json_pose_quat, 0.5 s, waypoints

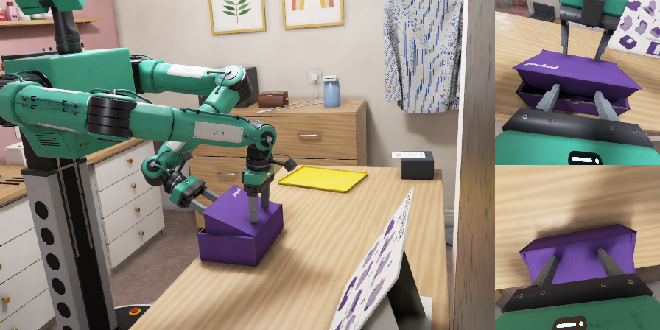R 655 -16 103, -7 -1 -100, 11 -99 0, 80. L 527 -32 100, 86 11 -50, 12 -99 -1, 70. Base. Camera 1219 -1078 586, -47 84 -28, 88 46 -8
{"right": {"position": [0.655, -0.016, 0.103], "rotation": [0.003, 0.998, 0.057, -0.035], "gripper": 0.080}, "left": {"position": [0.527, -0.032, 0.100], "rotation": [0.033, -0.864, -0.050, -0.500], "gripper": 0.070}, "base": [0.000, 0.000, 0.000]}

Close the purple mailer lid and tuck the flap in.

{"right": {"position": [0.652, -0.016, 0.083], "rotation": [0.001, 0.998, 0.061, -0.003]}, "left": {"position": [0.478, -0.038, 0.126], "rotation": [0.032, -0.865, -0.050, -0.499]}}
